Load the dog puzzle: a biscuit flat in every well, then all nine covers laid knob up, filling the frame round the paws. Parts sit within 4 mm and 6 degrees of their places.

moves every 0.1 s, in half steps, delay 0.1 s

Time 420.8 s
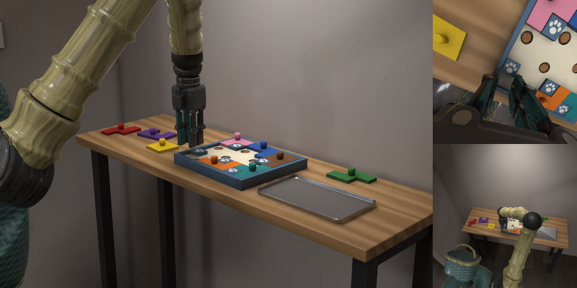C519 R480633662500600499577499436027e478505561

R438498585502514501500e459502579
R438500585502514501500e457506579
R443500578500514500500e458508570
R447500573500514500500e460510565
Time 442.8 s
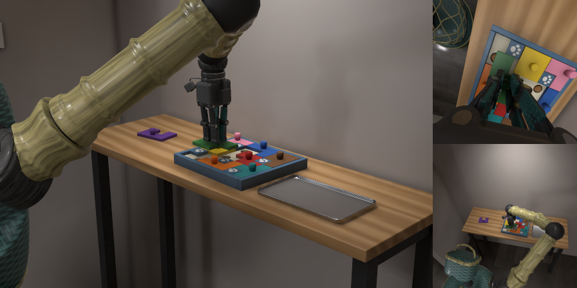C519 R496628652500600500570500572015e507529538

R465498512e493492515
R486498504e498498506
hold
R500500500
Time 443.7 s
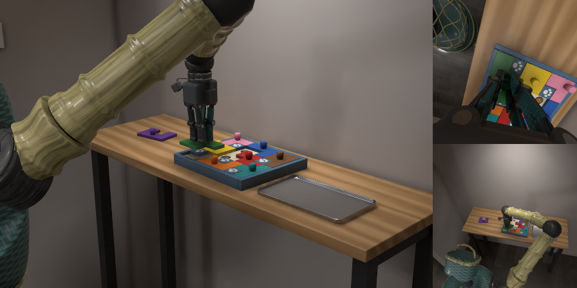C519 R490629654500600500570500571015e505527543

R498524499
R498518499
R500514500
R499514502
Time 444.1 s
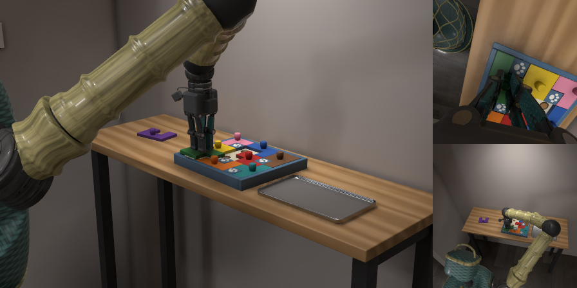C519 R490635654500600500571500571015e505528545

R497514501e506508502
R498508499
hold
hold
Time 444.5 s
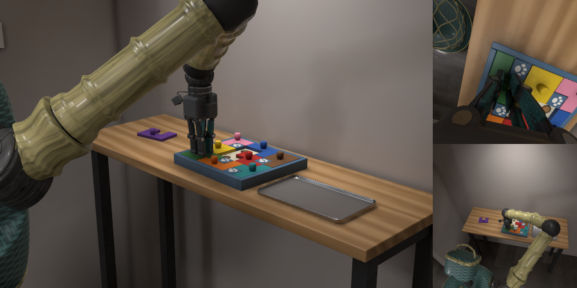C519 R490637654500600500571500571015e506529546

R500502500500500500512
hold
hold
hold
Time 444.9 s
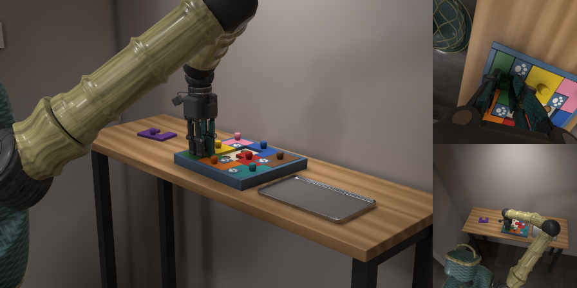C519 R490638654500600500571500571027e506529546

R498494499
R500486500
R499478502
R499474502
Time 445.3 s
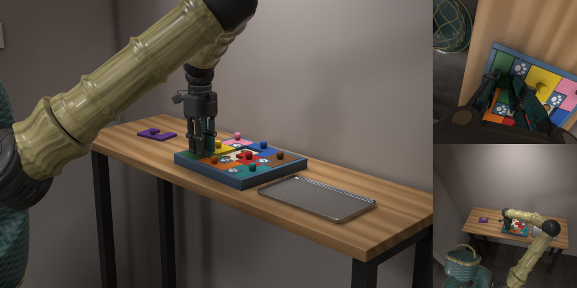C519 R490636654500600500571500571027e506529545

R494480506
R488490517
R475498538
R461502561e485498565
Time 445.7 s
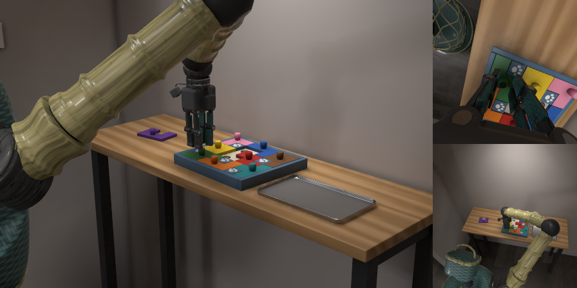C519 R488632657500600500571500571027e504527546

R449500580e479500584
R441500590e471498594
R438500593e466498598
R437500595e463502595
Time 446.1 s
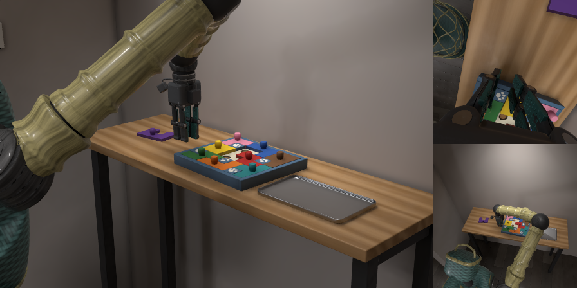C519 R477633675500600499571500571027e499526564

R439500596502498501500e461508594
R439500596e459512592
R439500596e456514589
R437500595e452518589
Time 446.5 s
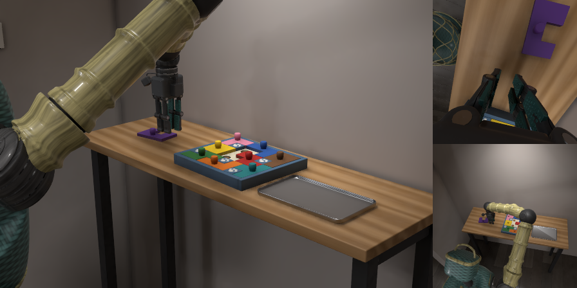C519 R463633695500600499570501571027e491528585

R440500592e452520583
R444498587e454520577
R456500570503500499505e461518561
R469500549
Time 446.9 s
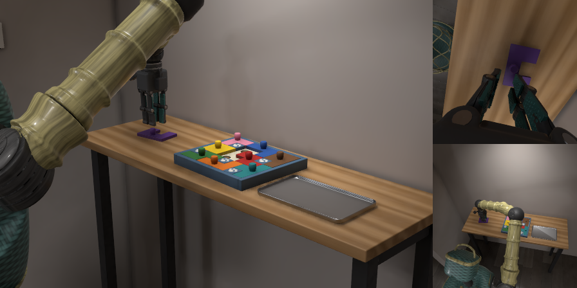C519 R451633715500600499570501572027e480532604

R484500524
R495498509
hold
hold
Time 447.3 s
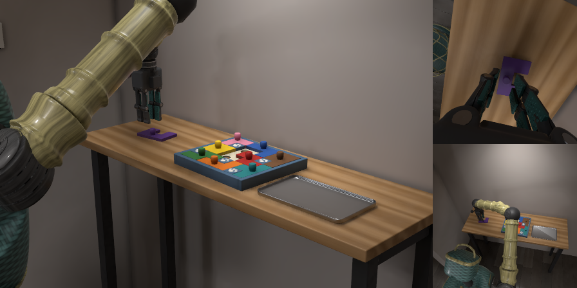C519 R448633720500600500570500571032e476534610

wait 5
R501500498
hold
R500500500
hold
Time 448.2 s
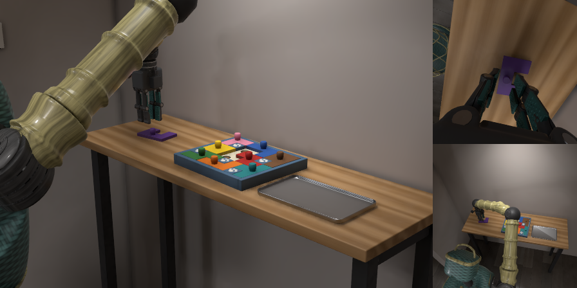C519 R448633719500600500570500571032e476534609

hold
R506526500
R512550502
R510548501
R504528501
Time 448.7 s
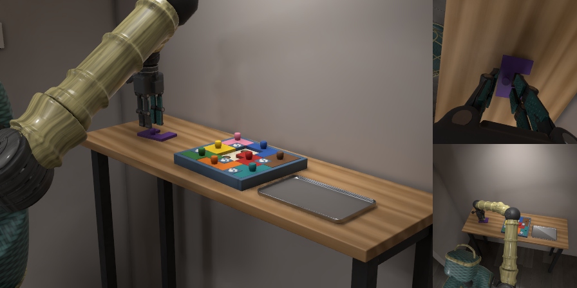C519 R450638720500600500570500571032e477536611

R500512500
R500508500500498500480
hold
R500500500500500500500
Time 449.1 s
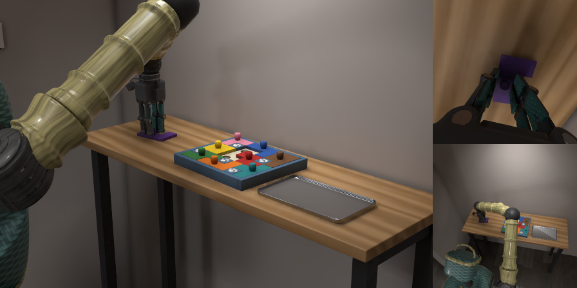C519 R450643720500600500570500572028e477538612

R498498499500500500495
R500496500
R500490500e503500497
R501478498500502500500e502494492
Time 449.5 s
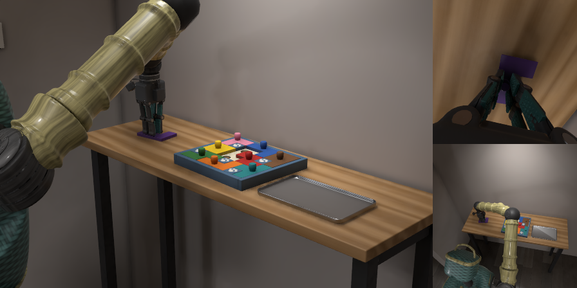C519 R450643720500600500569500572015e478538612

R504458495500506500500e501482485
R512442489500510500500e500472475
R530444472500524500500e507464460
R549454453500540500500e514460446
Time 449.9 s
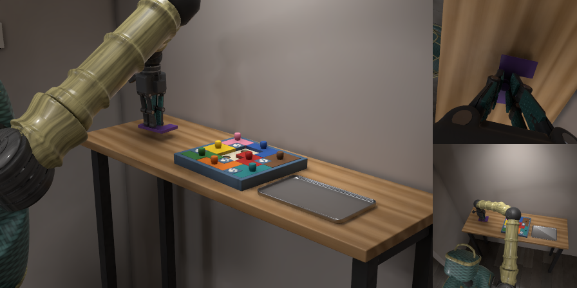C519 R451634719500600500572500569015e478534608

R569472438500554500500e519458435
R579488427500562500500e521462431
R584496424500566500500e521464431
R584498424500566500500e515466434
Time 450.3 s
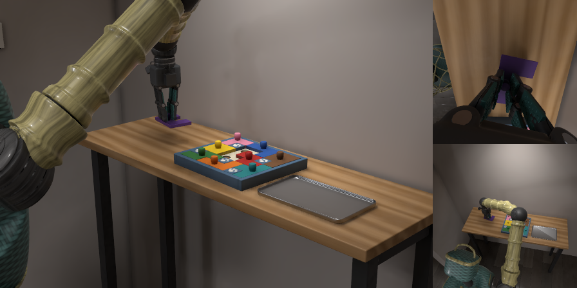C519 R465628706500600501593500537015e482525595

R584498424497568501500e511468434
R584498424498566499500e508470437
R584498424500566500500e507470439
R581498426500566500500e505472441
